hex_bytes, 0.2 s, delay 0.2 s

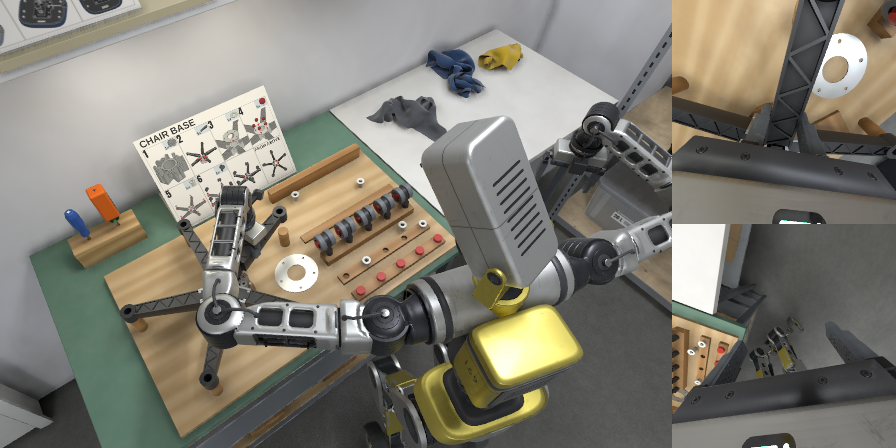R 576 866 748, 0 100 0, 96 0 -29, 110. L -231 981 620, -1 100 0, 81 0 -59, 35. Base. Camera 1124, 0 81 58, 100 1 0

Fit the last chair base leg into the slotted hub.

8008008008008008000008007FF837800800800C5F800800800
